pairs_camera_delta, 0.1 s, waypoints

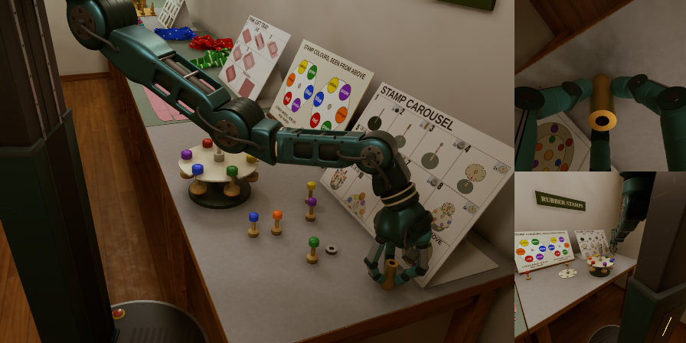R 250 191 805, -3 87 50, -77 -33 54, 22, tips 0 -17 152, 17 10 153, -18 10 152. Base. Camera 1451, 2 -87 -49

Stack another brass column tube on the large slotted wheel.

position x=+0 y=+0 z=+0 rotation rx=+0.0 ry=+0.0 rz=-0.1 grip=-19 thumb thumb_x=+0 thumb_y=+5 thumb_z=-2 index index_x=-6 index_y=-4 index_z=-3 middle middle_x=+6 middle_y=-4 middle_z=-3 | base forward=+1 left=+0 turn_left=+0.0
